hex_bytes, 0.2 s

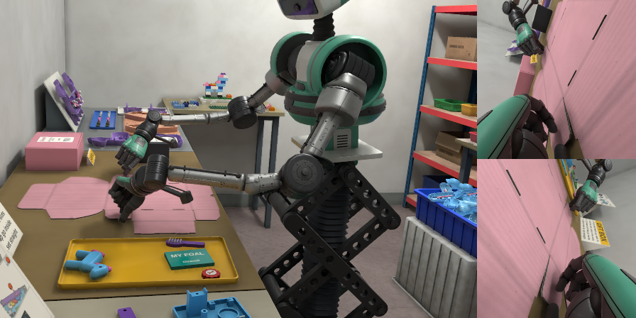R -341 486 1584, -50 84 -21, 16 -15 -98, 8, tips 19 30 107, 18 63 108, 6 43 74, -10 40 66, -22 39 60. L -275 485 1226, -54 84 4, 17 16 -97, 8, tips 19 -29 107, 18 -62 108, 6 -43 75, -10 -40 66, -21 -39 59. Base. Camera 495, 2 25 97, 100 -6 0

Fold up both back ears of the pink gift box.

7A4857768800800800FFF80280F7FC8008008008008008008008008008008008007A07AC771800800800FFF800800800800800800800800800800800800800800800800800800
